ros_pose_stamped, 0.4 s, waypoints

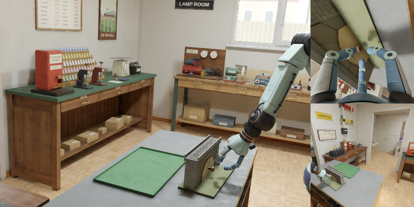R 447 238 86, 53 -6 -85, -31 91 -26, 30, tips 0 -24 147, 20 11 146, -20 11 146. Base. Camera 307 1547 615, 32 -92 -22, -94 -34 6
pose: {position: {x: 0.4473, y: 0.2378, z: 0.0857}, orientation: {x: -0.189, y: 0.942, z: -0.084, w: 0.263}}
gripper: {position: 0.0303}
thumb: {thumb_x: 0.0000, thumb_y: -0.0237, thumb_z: 0.1466}
index: {index_x: 0.0199, index_y: 0.0111, index_z: 0.1462}
middle: {middle_x: -0.0202, middle_y: 0.0111, middle_z: 0.1462}
base: {forward: 0.0000, left: 0.0000, turn_left: 0.000}

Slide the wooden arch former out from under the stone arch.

pose: {position: {x: 0.4577, y: 0.2371, z: 0.0847}, orientation: {x: -0.190, y: 0.943, z: -0.088, w: 0.261}}
gripper: {position: 0.0307}
thumb: {thumb_x: 0.0000, thumb_y: -0.0238, thumb_z: 0.1460}
index: {index_x: 0.0202, index_y: 0.0113, index_z: 0.1462}
middle: {middle_x: -0.0207, middle_y: 0.0113, middle_z: 0.1462}
base: {forward: 0.0000, left: -0.0001, turn_left: 0.000}
